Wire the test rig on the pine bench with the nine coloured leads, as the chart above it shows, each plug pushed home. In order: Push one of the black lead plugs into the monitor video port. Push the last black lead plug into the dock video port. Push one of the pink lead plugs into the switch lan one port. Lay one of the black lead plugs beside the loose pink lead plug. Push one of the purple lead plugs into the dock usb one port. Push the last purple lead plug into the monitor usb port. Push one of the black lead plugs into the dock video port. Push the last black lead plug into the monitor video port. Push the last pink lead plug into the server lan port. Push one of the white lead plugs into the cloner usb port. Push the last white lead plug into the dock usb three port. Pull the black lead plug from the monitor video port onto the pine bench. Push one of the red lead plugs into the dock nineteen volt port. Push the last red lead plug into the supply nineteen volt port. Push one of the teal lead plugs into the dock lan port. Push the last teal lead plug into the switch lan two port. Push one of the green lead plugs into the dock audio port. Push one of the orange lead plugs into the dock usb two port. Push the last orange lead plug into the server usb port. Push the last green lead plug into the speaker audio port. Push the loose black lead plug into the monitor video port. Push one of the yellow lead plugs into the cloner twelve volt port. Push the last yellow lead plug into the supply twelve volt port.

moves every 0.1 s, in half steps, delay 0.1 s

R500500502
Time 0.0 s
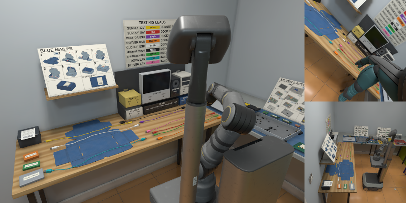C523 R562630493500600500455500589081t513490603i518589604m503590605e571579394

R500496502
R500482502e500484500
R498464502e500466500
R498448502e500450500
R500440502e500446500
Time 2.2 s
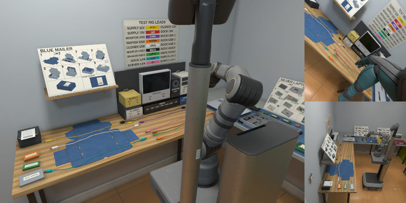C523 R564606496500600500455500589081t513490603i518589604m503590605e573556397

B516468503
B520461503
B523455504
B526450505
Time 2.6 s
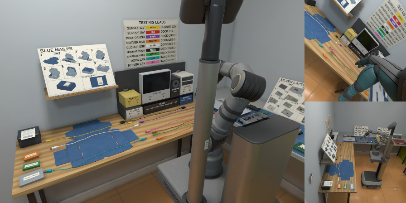C523 R573606510500600500454500589081t513490603i518589604m503590605e583556410

B528445506
B531440506
B533437506
B534434506
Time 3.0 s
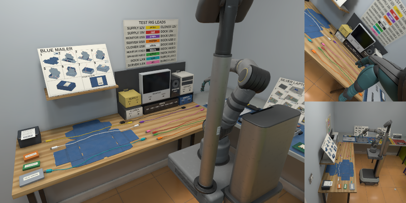C523 R587606531500600500453500588081t513490603i518589604m503590605e598556432

B535432507
B536431507
B536431507
B535431506
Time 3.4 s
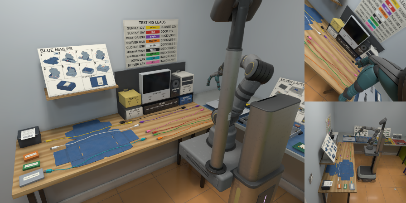C523 R602606557500600500451500587081t513490603i518589604m503590605e615556458

B534432506
B533435506
B532439506
B530443506
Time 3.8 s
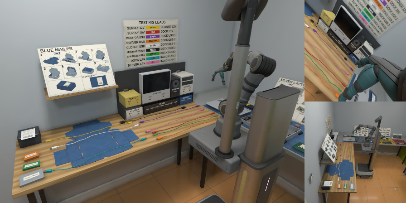C523 R617606581500600500449500586081t513490603i518589604m503590605e631556482

B528447506
B525452505
B522458504
B518464503
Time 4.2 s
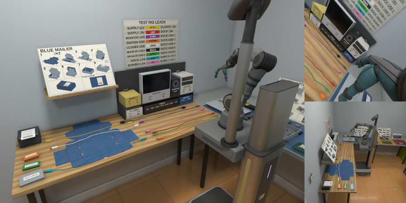C523 R627606600500600500448500586081t513490603i518589604m503590605e643556501

B515471503
B511478502
B507486501
hold
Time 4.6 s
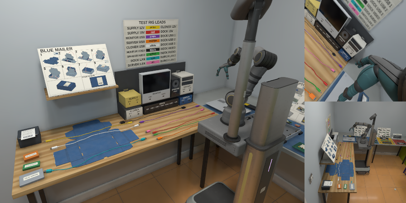C523 R632606610500600500448500585081t513490603i518589604m503590605e649556511

hold
hold
hold
Ri498500500m500490501
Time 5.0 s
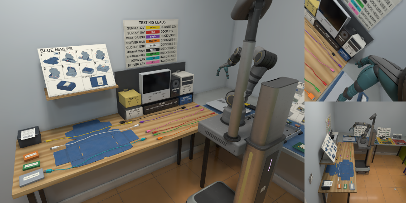C523 R632606609500600500448500585081t513490603i518589604m503590605e649556511

Ri497500500m500463490
Ri496500500m501450470
Ri497500500m502462462
Rm502482470
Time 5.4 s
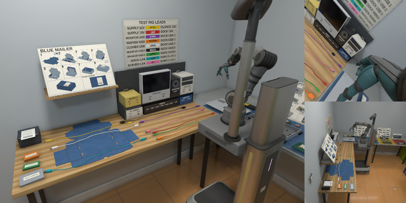C523 R632606609500600500448500585063t513490603i514589604m504541580e649556511

Ri499500500
Rm500498494
Rm500499495
R498502502
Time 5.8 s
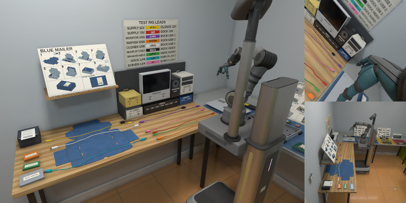C523 R632606609500600500448500585061t513489603i513589604m505536564e649556511

R493506507498500498500m500500498
R484518513495502497500
R469532522491504495500e482486536
R455550530488506492500e475484551
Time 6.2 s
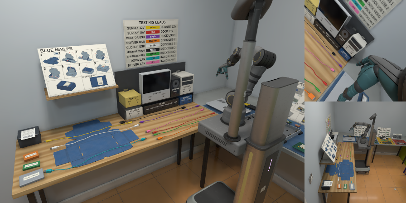C523 R630609611501600498449503586061t513489603i513589604m505536562e647554514

R440564537486506488500e461480566
R428578539485508484500e442480575
R419590537486510480500e425482578
R412600532490510475500e406490578
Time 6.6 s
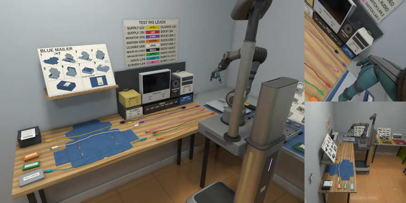C523 R618622617510599488453515587061t513489603i513589604m505536562e638551526

R409604526495508472500
R409604522503506469500
R411602516510504468500e363522543
R413596511516502467500e356534522
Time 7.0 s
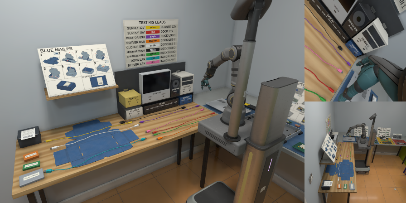C523 R603640621527595486461524589061t513489603i513589604m505536562e617552538

R416584509523498469500e354546500
R420572506528494473500
R426558505530490476500
R431546502533486480500
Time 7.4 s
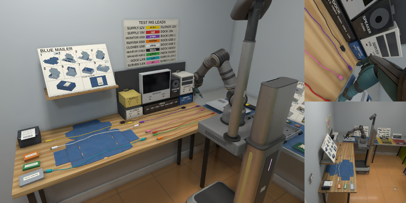C523 R589653622544590501463517591061t513489603i513589604m505536562e593561536

R435534501532484484500
R443524498528484489500
R451516499523486492500
R461510499519488495500
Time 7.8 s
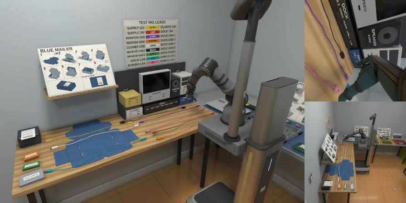C523 R579658623550584520455505589061t513489603i513589604m505536562e579572527

R473506499514490498500
R486502500
R496500501
hold
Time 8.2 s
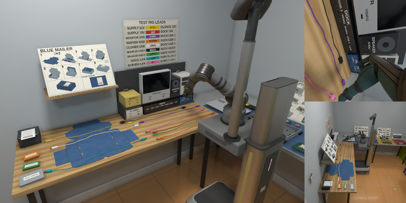C523 R575659623550582528452500588061t513489603i513589604m505536562e575576524

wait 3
R503500504
hold
R503500504
hold
hold
R499492514t500505501i500495501
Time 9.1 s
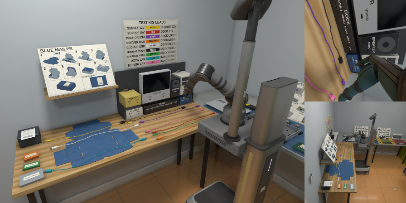C523 R575659623550582528452500588061t513489603i513589604m505536562e575576524

R493486530t500509500i500490499
R484484556t500511495i500489495
R475490578t500513489i500488488
R471520590t500512487i500489488
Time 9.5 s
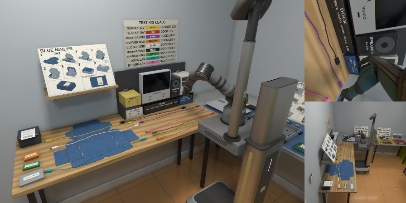C523 R573657631550582527452500588041t513502600i513575600m505536562e575576531

R473552588t500511491i500490492
R478574571500500500500t501511495i501490497
R485574551t500504499i500495498m500500499
R491560530t500502499i500498500m500501500
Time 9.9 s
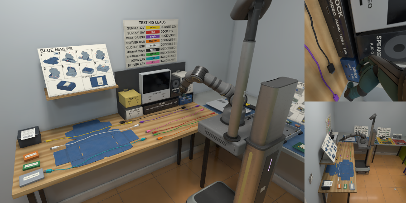C523 R568667644551582527452501588022t514515591i514563591m505536562e571586544

R497542515t500503500i500498500m500500501
R499524504m500500501
hold
Rt500506498i501492497m500500498
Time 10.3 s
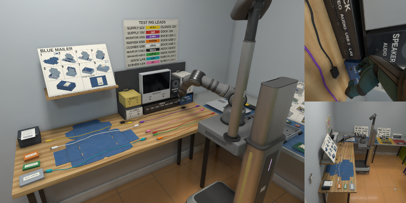C523 R568673646551582527452500588019t513517591i514561591m505537563e570591546

Rt500501500i500500501m500500499
Ri500502501
Rm500500501
hold
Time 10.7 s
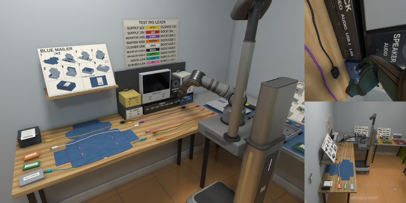C523 R568673646550582528452500588018t513519591i514561592m505537562e570591546

R502500502
R500510500
R498522500500502500500
R496538499500504500500
R496548501
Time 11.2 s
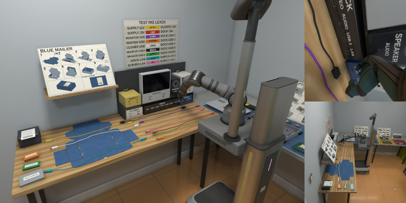C523 R568675646551582527452500588018t513518591i514561592m505537563e569594546

R496544501
R498532500500502502500
R498516500
hold
